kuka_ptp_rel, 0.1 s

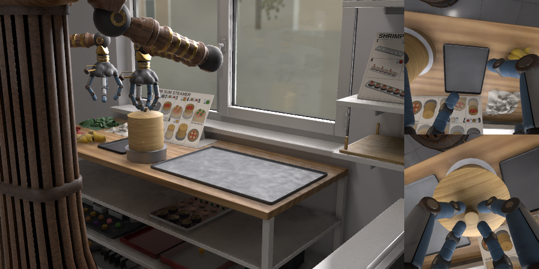R joints 27 69 -91 112 70 -97 69, 555 16 259, 0 0 -100, 96 27 0, 38, tips 0 -29 179, 29 0 179, 0 29 179, -29 0 179. L joints 63 77 -97 125 73 -93 15, 554 268 282, 3 3 -100, -67 75 0, 80, tips 0 50 179, 144 0 160, 0 -49 179, -146 0 158. Torso joints 490. Base. Camera -1127 -1369 670, 82 52 -25, 53 -85 0

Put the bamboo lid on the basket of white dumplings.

R: PTP_REL {A1 0.90, A2 0.44, A3 0.63, A4 0.96, A5 0.76, A6 -0.67, A7 -0.10}
R: GRIP(48.2)
R: SET_thumb({thumb_x 0.0, thumb_y -6.0, thumb_z 0.0})
R: SET_index({index_x 5.0, index_y 0.0, index_z 0.0})
R: SET_middle({middle_x 0.5, middle_y 4.8, middle_z 0.1})
R: SET_ring({ring_x -6.0, ring_y 0.2, ring_z 0.0})
L: GRIP(79.5)
